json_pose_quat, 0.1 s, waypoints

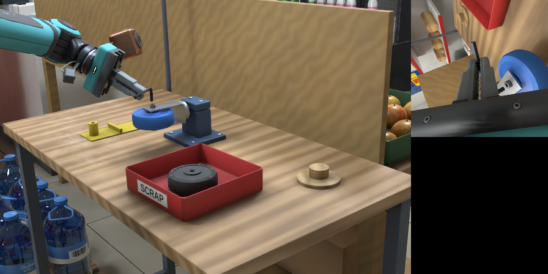R 459 262 157, 73 -48 -49, -44 23 -87, 5. Camera 330 -960 481, 21 92 -34, 97 -23 -4
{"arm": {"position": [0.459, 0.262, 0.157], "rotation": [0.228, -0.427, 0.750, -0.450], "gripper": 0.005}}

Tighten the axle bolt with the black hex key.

{"arm": {"position": [0.460, 0.344, 0.165], "rotation": [0.105, -0.710, 0.564, -0.408], "gripper": 0.000}}
